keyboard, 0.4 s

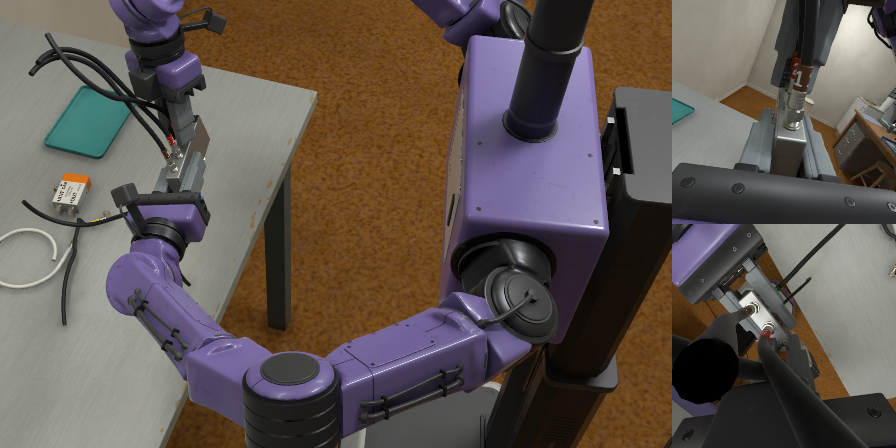R -180 895 877, 12 98 -18, -78 21 59, 11. L -173 939 857, 15 0 99, 96 -25 -15, 24. Camera 2049, 3 78 63, 100 -4 0

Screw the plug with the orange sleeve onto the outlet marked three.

R> f1 k3 q13 z10 L> x24
